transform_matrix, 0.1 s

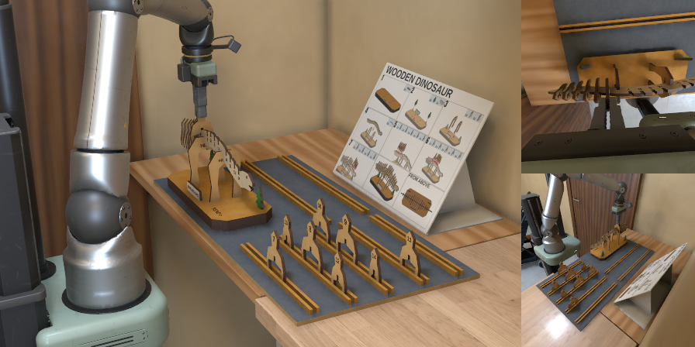R 377 357 204, 0 0 -100, 0 -100 0, 5. Base. Camera -283 -1441 750, 38 86 -34, 91 -42 -3
matrix: 1.000 -0.001 -0.004 0.377 -0.001 -1.000 0.002 0.357 -0.004 -0.002 -1.000 0.204; gripper: 0.005
base: 0.000 0.000 0.000

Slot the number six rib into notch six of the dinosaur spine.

matrix: 1.000 -0.001 -0.004 0.377 -0.001 -1.000 0.002 0.357 -0.004 -0.002 -1.000 0.194; gripper: 0.000
